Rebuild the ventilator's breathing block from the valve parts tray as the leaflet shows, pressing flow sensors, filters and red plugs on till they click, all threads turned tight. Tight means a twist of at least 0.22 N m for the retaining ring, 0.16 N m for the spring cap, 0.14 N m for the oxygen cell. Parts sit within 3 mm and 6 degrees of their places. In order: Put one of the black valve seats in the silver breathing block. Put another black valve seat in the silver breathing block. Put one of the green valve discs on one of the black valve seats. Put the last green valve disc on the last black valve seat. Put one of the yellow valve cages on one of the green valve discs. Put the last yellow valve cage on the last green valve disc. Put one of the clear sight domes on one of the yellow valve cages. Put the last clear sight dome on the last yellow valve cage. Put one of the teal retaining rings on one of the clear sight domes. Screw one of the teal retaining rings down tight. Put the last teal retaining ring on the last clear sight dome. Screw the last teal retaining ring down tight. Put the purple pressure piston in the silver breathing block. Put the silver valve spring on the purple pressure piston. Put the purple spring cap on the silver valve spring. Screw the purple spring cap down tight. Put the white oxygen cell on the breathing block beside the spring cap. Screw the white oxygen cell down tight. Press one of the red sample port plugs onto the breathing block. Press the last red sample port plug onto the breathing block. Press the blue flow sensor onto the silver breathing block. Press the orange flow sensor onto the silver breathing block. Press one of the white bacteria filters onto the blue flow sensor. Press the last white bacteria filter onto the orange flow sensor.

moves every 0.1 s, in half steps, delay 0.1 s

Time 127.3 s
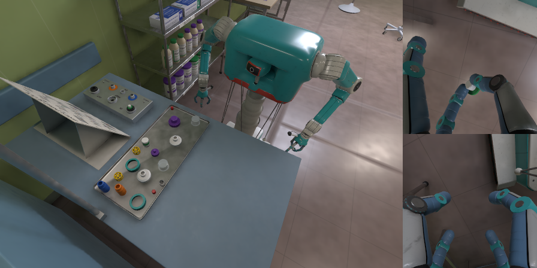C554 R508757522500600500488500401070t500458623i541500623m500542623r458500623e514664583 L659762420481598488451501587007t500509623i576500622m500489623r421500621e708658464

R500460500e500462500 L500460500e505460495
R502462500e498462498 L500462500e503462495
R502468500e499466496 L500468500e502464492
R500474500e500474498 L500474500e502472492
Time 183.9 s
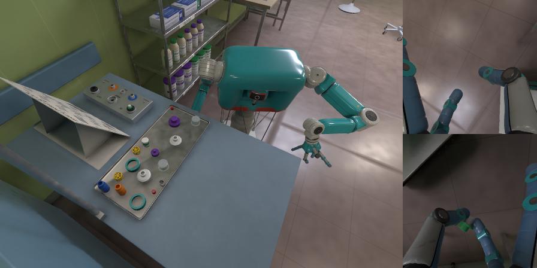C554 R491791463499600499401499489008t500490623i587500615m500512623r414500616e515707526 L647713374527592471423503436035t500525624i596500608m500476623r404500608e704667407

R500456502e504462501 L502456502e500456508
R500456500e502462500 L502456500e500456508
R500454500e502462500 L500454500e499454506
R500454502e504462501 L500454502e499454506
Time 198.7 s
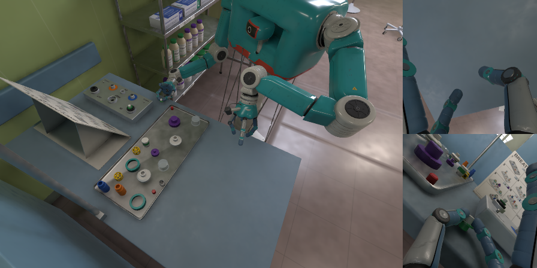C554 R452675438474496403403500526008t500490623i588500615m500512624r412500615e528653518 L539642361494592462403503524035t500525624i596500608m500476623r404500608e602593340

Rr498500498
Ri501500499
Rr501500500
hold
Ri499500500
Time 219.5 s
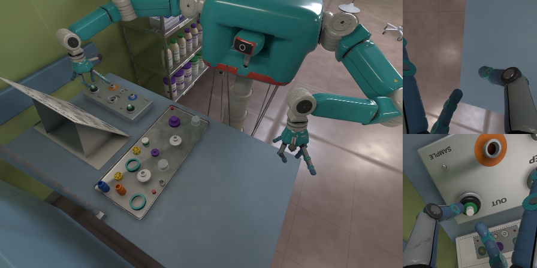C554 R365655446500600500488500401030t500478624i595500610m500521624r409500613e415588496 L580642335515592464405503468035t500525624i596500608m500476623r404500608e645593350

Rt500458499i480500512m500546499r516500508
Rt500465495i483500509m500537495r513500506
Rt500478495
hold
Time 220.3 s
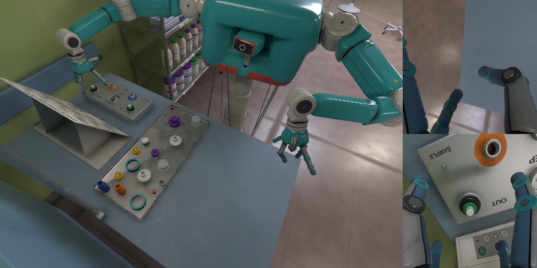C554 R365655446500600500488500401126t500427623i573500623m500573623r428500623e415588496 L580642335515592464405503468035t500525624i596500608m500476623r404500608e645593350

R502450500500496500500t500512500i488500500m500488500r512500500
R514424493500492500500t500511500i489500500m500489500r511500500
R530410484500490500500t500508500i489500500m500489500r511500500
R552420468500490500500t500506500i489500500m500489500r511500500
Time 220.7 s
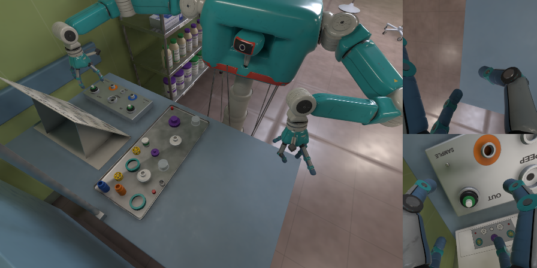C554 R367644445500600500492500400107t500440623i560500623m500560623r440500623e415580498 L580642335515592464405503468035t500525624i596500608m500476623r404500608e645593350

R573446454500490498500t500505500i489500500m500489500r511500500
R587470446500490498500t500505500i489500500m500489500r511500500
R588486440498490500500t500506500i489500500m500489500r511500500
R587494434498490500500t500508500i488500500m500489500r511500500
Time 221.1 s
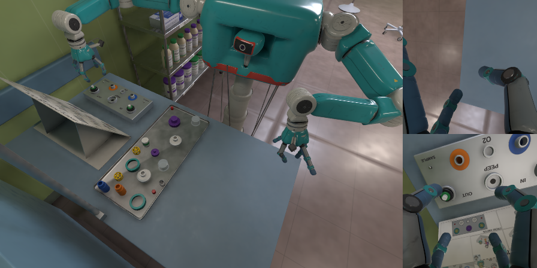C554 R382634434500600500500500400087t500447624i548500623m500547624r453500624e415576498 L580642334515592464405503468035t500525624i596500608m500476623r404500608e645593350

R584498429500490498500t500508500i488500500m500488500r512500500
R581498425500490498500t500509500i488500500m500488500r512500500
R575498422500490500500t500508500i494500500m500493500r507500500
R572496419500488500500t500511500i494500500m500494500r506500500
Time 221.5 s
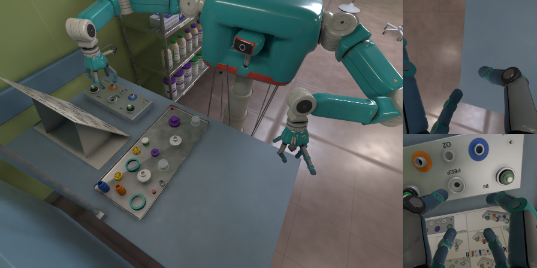C554 R400634418500600500507500400064t500457624i534500624m500534624r466500624e413584487 L580642334515592464405503468035t500525624i596500608m500476623r404500608e645593350

R571496414500488500500t500512500i496500500m500496500r504500500
R565498411498490500500t500503499i494500499m500494499r506500499
R561498412498490500500t500505498i490500497m500490497r510500497
R557496410500490500500t500503499i498500499m500497499r503500499
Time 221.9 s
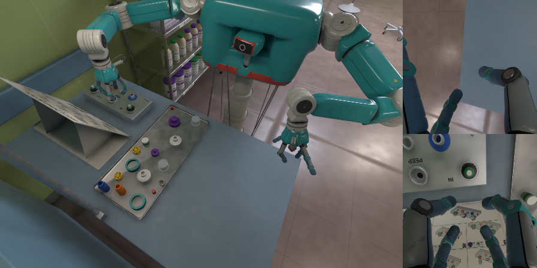C554 R414634399500600500515500401049t500466623i529500623m500528623r471500623e414592468 L580642334515592464405503468035t500525624i596500608m500476623r404500608e645593350

R554496405500490500500t500507499i495500499m500495499r505500499
R549498402498490500500t500502500i504500501m500505501r495500501
R543500401498490500500t500501501i504500501
R536514405500490500500t500499501m500505501
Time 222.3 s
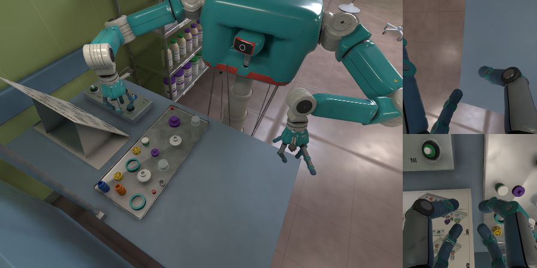C554 R426634378500600500523500403041t500472622i526500622m500526622r474500622e421595446 L580642334515592464405503468035t500525624i596500608m500476623r404500608e645593350

R533534411500490500500
R527562430498490502500
R517584457498490502500
R508586481498492500500
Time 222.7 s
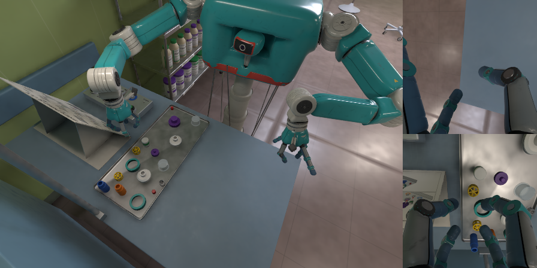C554 R432644360500600500530500405045t500471623i529500623m500529623r471500623e430599432 L581642334515592464405503468035t500525624i596500608m500476623r404500608e645593350

R501570494498494500500
R500542500
R502516502
hold
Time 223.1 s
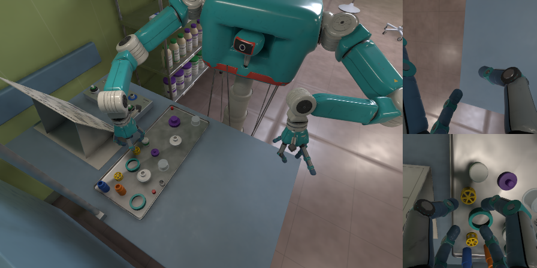C554 R432658359500600500534500406045t500471623i529500623m500529623r471500623e433603431 L580642334515592464405503468035t500525624i596500608m500476623r404500608e645593350

hold
hold
hold
hold
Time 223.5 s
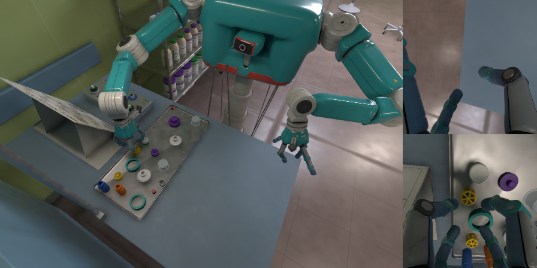C554 R432658359500600500533500406045t500471623i529500623m500529623r471500623e433603431 L580642334515592464405503468035t500525624i596500608m500476623r404500608e645593350

hold
R501516504500506500500
R500536508500512500500
R500550510500516500500
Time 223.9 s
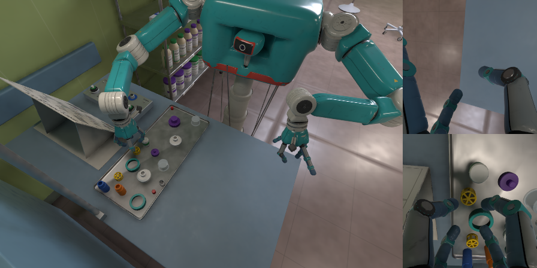C554 R432660359500600500531500405045t500471623i529500623m500529623r471500623e433605432 L580642334515592464405503468035t500525624i596500608m500476623r404500608e645593350

R500552508500518500500
R503544505500512500500
R502532502
R502516502
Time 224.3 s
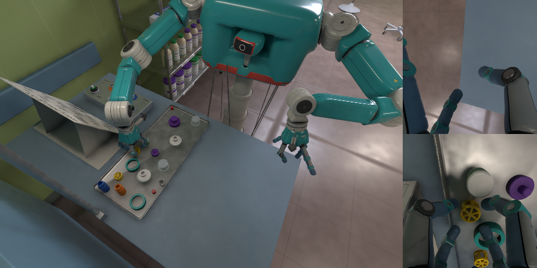C554 R432671361500600500521500402045t500471623i529500623m500529623r471500623e436610432 L580642334515592464405503468035t500525624i596500608m500476623r404500608e645593350

R502504502
hold
hold
R500496502t500504500i497500500m500496500r503500500
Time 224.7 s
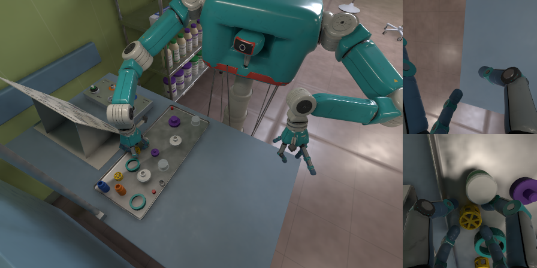C554 R432673361500600500521500402045t500471623i529500623m500529623r471500623e436610432 L580642334515592464405503468035t500525624i596500608m500476623r404500608e645593350

Rt500505500i496500500r504500500
Rt500505500i496500500m500495500
Rt500505500i496500500m500495500r504500500
Rt500505500i496500500m500495500r504500500
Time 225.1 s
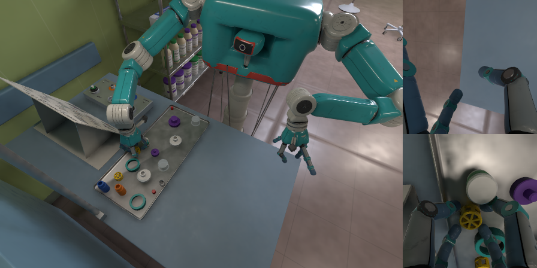C554 R432672361500600500521500402036t500476623i525500623m500525623r474500623e436610432 L580642334515592464405503468035t500525624i596500608m500476623r404500608e645593350

Rt500505500i496500500m500495500r504500500
Rt500505500i496500500m500495500r504500500
Rt500501500i496500500m500499500r504500500
Ri496500500m500500499r499500500
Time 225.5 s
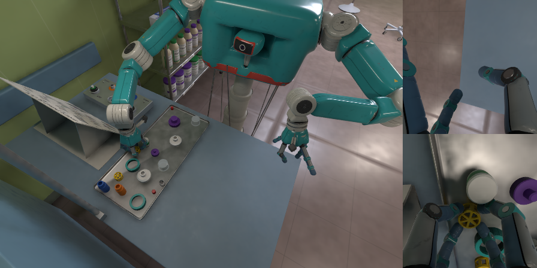C554 R432672361500600500521500402028t500480624i521500623m500521624r477500623e436610432 L580642334515592464405503468035t500525624i596500608m500476623r404500608e645593350

Rt500499499i496500500m500500499
Rt500502499i499500499m500497499r502500499
Rt500506497i494500497m500492497r509500497
Rt500508497i492500496m500488496r512500496
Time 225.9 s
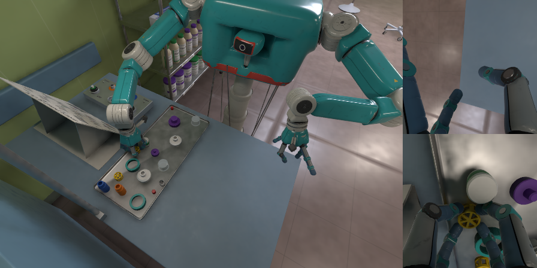C554 R432672361500600500521500402028t500480623i519500623m500522623r477500623e436610432 L580642334515592464405503468035t500525624i596500608m500476623r404500608e645593350

Rm500489496
R502492502i492500497
R502470502
R501442504m500489496r511500496
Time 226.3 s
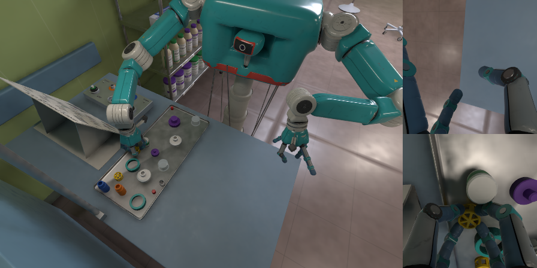C554 R432672361500600500521500402026t500482622i518500622m500521623r478500623e435609433 L580642334515592464405503468035t500525624i596500608m500476623r404500608e645593350

R507422518500496500500t500507498i492500497
R512420539500492500500m500488495e460472537
R518438569500486500500t500507497i491500496m500487495r512500495
R520462592500482500500t500508496i490500495m500486494r514500494
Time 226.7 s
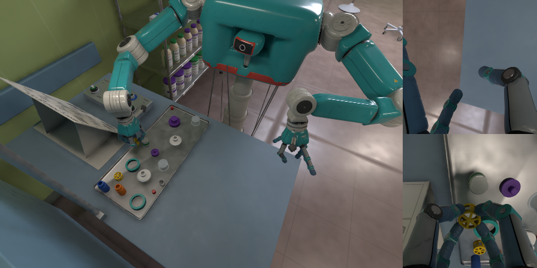C554 R434656366500600500525500403025t500482623i518500622m500521623r478500623e427604441 L580642334515592464405503468035t500525624i596500608m500476623r404500608e645593350

R512476600500482500500t500509496i489500495m500485493r515500494
R501478602500482500500
R485478601502480498500
R469478600502480498500
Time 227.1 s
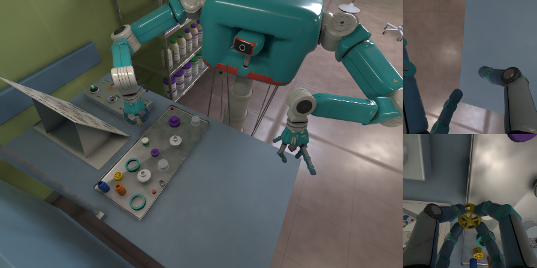C554 R436651387499600499538499408025t500482623i517500622m500521623r478500623e419602460 L580642334515592464405503468035t500525624i596500608m500476623r404500608e645593350

R454478593500482500500
R444480584500482500500
R434488572500482500500
R432500562500482500500
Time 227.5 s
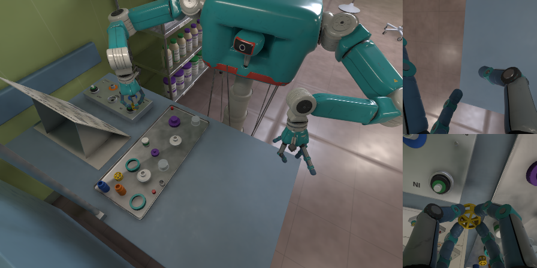C554 R425647406500600499551500414025t500482623i517500622m500521623r478500623e414593480 L580642335515592464405503468035t500525624i596500608m500476623r404500608e645593350

R453520539502488500500i490501496r515501494
R478536518
R495528505500498500500
hold
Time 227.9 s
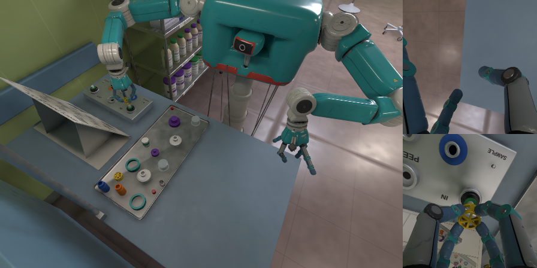C554 R417652414500600500557500418025t500482623i517500622m500521623r478500623e414592486 L580642334515592464405503468035t500525624i596500608m500476623r404500608e645593350

R502498500500500500500
Ri490501496r515501494
Ri490501496r515501494
R504502501i490501495r515501493
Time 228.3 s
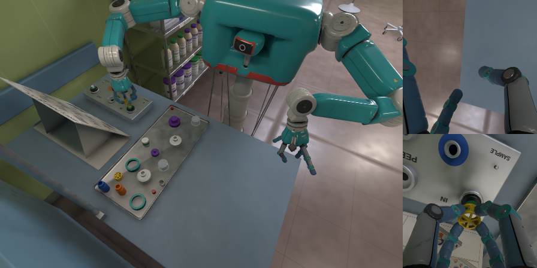C554 R417653413500600500558500418025t500482623i517500622m500521623r478500623e414592485 L580642335515592464405503468035t500525624i596500608m500476623r404500608e645593350

R506504499i490501495r515501493
R506506499i490502495m501485493r515502493
R502506500i490502496r515502494
R500508502i491502496r515502494
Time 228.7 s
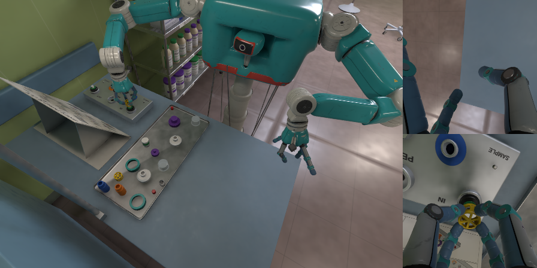C554 R418654413500600500557500418025t500482623i517500622m500521623r478500623e415593485 L580642335515592464405503468035t500525624i596500608m500476623r404500608e645593350

R500508502i491502496r515502494
R500506500i490502496m501485493r515502493
R500506500i490502496m501485493r515502493
R502506500i491502496m501485493r515502493
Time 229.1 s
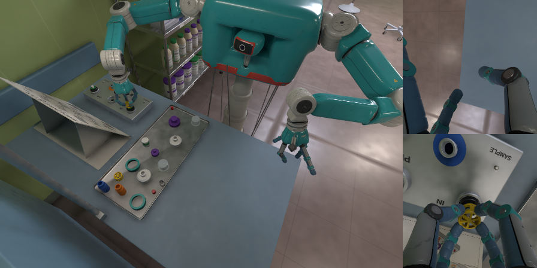C554 R418656413500600500557500418025t500482623i518500622m500521623r478500623e415594485 L580642335515592464405503468035t500525624i596500608m500476623r404500608e645593350

R502508502i490502496m501485493r514502494
R500506502i490502496m501485493r514502494
R500502502i490502496m501485493r514502494
R502500500i490502496m501485493r514502494
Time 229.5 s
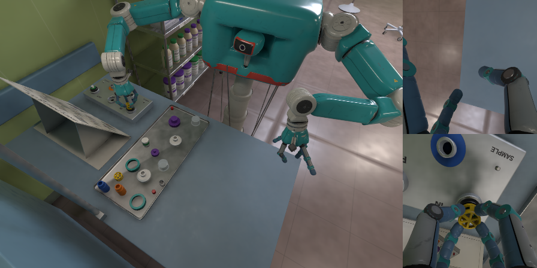C554 R417658413500600500557500418025t500482623i518500623m500521623r478500623e415595485 L580642335515592464405503468035t500525624i596500608m500476623r404500608e645593350

R502502500i490502496m501485493r514502494
Ri490502496m501485493r514502494
Ri490502495m501485493r514502493
Ri490502495m501485493r514502493
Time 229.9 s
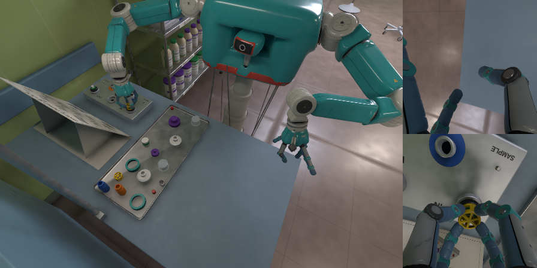C554 R418659413500600500557500418026t500482623i518500623m500521623r478500623e415595485 L580642335515592464405503468035t500525624i596500608m500476623r404500608e645593350

Ri490502496m501485493r514502494
Rt500507496i492502496m501487494r512502495
Rt500503499i497501499m500494498r505501498
R500496502t500499500i501500500m500501500r499500500
Rt500498500i502500500m500502500r498500500
Rt500497500i503500500m500503500r497500500
Rt500496500i504500500m500504500r497500500
Rt500492500i508500500m500507500r493500500
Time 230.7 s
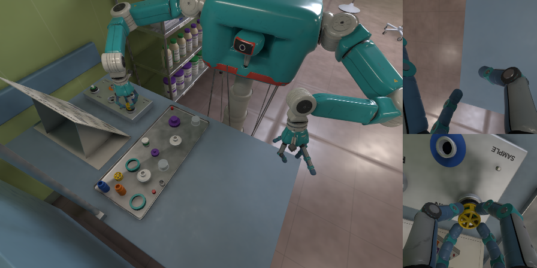C554 R418658413500600500557500418032t500478623i521500623m500524623r475500623e415595485 L580642334515592464405503468035t500525624i596500608m500476623r404500608e645593350

Ri508500500m500505500r496500500
Rt500495500r498500500
R500496500
R500478500500502500500
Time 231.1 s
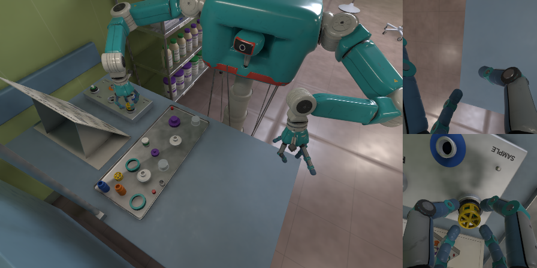C554 R418658413500600500557500418044t500472623i528500623m500529623r471500623e415595485 L580642335515592464405503468035t500525624i596500608m500476623r404500608e645593350

R500456500500506500500
R500454498500518500500
R500466498500530500500
R501474496500536498500
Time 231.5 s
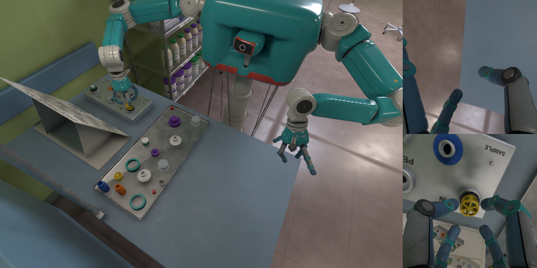C554 R417651413500600500547500412044t500471623i529500623m500529623r471500623e414592485 L580642335515592464405503468035t500525624i596500608m500476623r404500608e645593350

R499476494500538500500
R498478491500538500500
R498478491500536500500
R498478489500536500500
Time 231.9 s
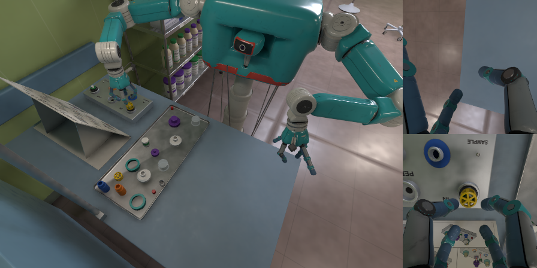C554 R417646411500600500520500402044t500471623i529500623m500529623r471500623e414591483 L580642334515592464405503468035t500525624i596500608m500476623r404500608e645593350

R498478489500536500500
R498478489500538498500
R499480487500538498500
R499480485500536500500
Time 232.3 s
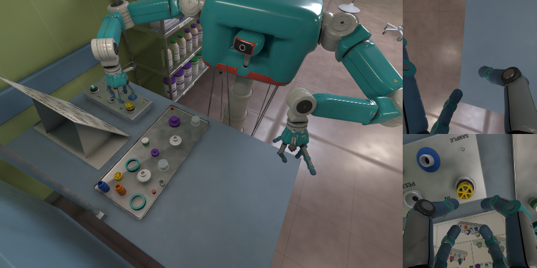C554 R417642408500600500492500400044t500471623i529500623m500529623r471500623e414591480 L580642335515592464405503468035t500525624i596500608m500476623r404500608e645593350

R499482487500536500500
R499482485500538500500
R497486485500538500500
R497496485500532500500
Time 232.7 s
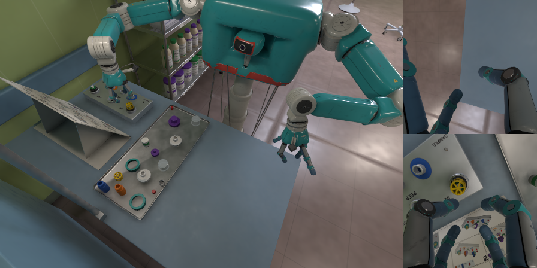C554 R416639404500600500464500407044t500471623i529500623m500529623r471500623e414592476 L580642335515592464405503468035t500525624i596500608m500476623r404500608e645593350

R499508487500528500500
R500508492500518500500
R500502498
hold
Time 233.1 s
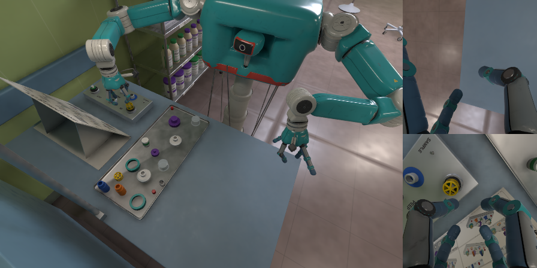C554 R416640402500600500452500412044t500471623i529500623m500529623r471500623e414594474 L580642334515592464405503468035t500525624i596500608m500476623r404500608e645593350

hold
hold
B500500507
B499500520
R502498500 B499500538
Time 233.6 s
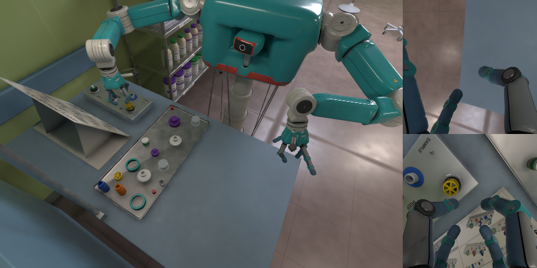C554 R416640401500600500453500412044t500471623i529500623m500529623r471500623e414594471 L581642335516592465406503467035t500525624i596500608m500476623r404500608e647593352

R504496501 L504496503 B499501553
L504498501 B499503562
R501498496 B499504567
B499506568
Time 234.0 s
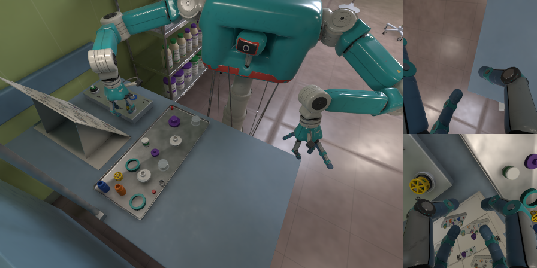C554 R425640380500600500467500406044t500471623i529500623m500529623r471500623e412594447 L599642341521592467412503453035t500525624i596500608m500476623r404500608e663593370

B498508560
R500498502 B499511549
B500513537
B500514520
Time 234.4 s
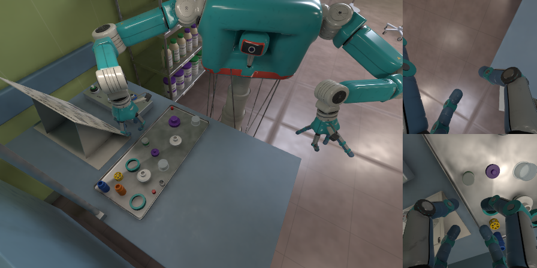C554 R438640361500600500483500402044t500471623i529500623m500529623r471500623e414594427 L616642350526592471421503439035t500525624i596500608m500476623r404500608e673593386

R499498504 L498498500
R496496509 L497496504
hold
R500498500
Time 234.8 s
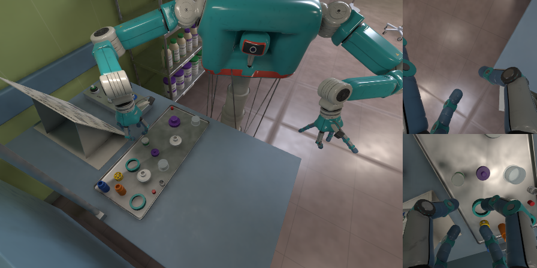C554 R439640359500600500485500401044t500471623i529500623m500529623r471500623e414593426 L617642351526592472422503438035t500525624i596500608m500476623r404500608e673593388

hold
hold
R487504483500498500500 B500500500
R473512462500496500500
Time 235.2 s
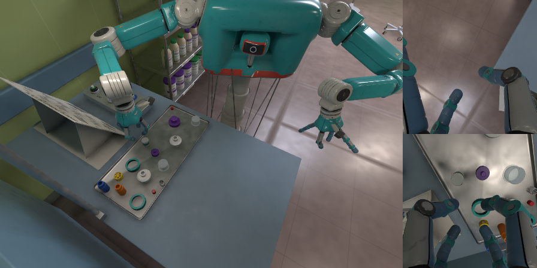C554 R439641359500600500485500401044t500471623i529500623m500529623r471500623e414594425 L618642351526592472422503438035t500525624i596500608m500476623r404500608e673593389

R464518446500494500500
R455522432500494500500
R450526426498494500500
R449528430498494502500 L500498500
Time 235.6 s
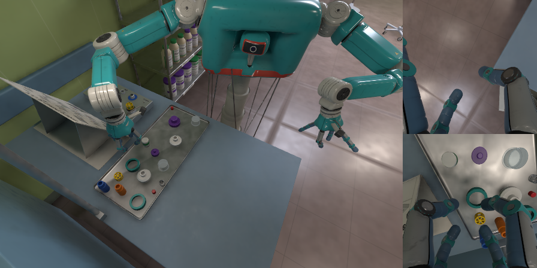C554 R431645346501600501489501401044t500471623i529500623m500529623r471500623e420596415 L618642352526592472422503437035t500525624i596500608m500476623r404500608e673593389

R454534435498494502500
R461540443498494502500
R475542462
R489538483
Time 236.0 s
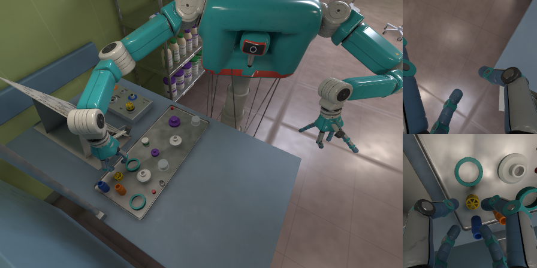C554 R422654332501600501494501400044t500471623i529500623m500529623r471500623e429598403 L618642351526592472422503437035t500525624i596500608m500476623r404500608e673593388

R496522497
hold
hold
hold
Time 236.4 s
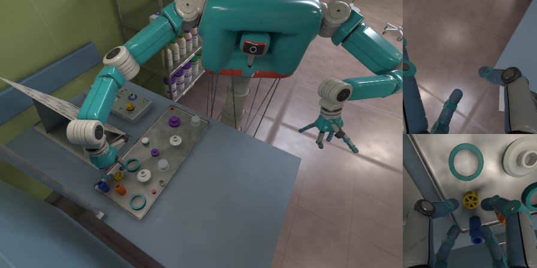C554 R421658331500600500494500400044t500471623i529500623m500529623r471500623e430599403 L618642351526592472422503437035t500525624i596500608m500476623r404500608e673593388

R500516500
R498536498
R501550496
R501550496t500503500i498500500m500497500r503500500
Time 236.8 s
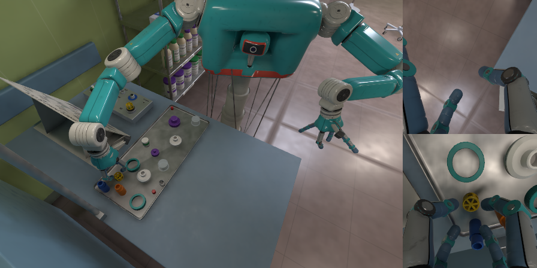C554 R420664331500600500493500400044t500471623i529500623m500529623r471500623e433602401 L618642351526592472422503437035t500525624i596500608m500476623r404500608e673593388

R500542498t500504499i496500499m500494499r505500499
R500530500t500502500i498500500m500498500r502500500
R500516502t500503499i496500499m500496499r504500499
Rt500500501i500500501m500501501r499500501
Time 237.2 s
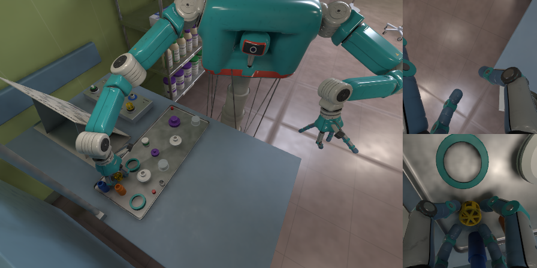C554 R420673330500600500493500400038t500474623i526500622m500525623r474500623e436604399 L618642351526592472422503437035t500525624i596500608m500476623r404500608e673593388

hold
hold
Rt500504500i497500500m500495500r504500500
Rt500506500i495500500m500494500r506500500
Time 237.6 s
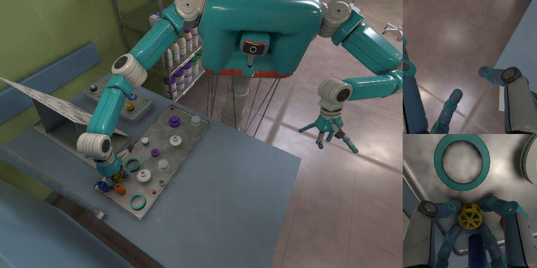C554 R420673330500600500493500400038t500474624i526500623m500526624r474500623e436604399 L618642351526592472422503437035t500525624i596500608m500476623r404500608e673593388

Rt500506500i495500500m500493500
Rt500506500i495500500m500494500r506500500
Rt500501500i495500500m500498499r506500500
Rt500502499i499500499m500496498r502500499
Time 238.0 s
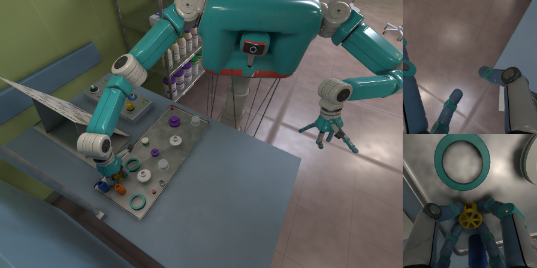C554 R420673330500600500493500400028t500480624i521500624m500521625r480500624e436604399 L618642351526592472422503437035t500525624i596500608m500476623r404500608e673593388

Rt500506497i494500497m500491496r506500497
Rt500510496i489500495m500486495r511500495
R500492500t500512495i486500494m500483493r514500493
R500466502m500484493
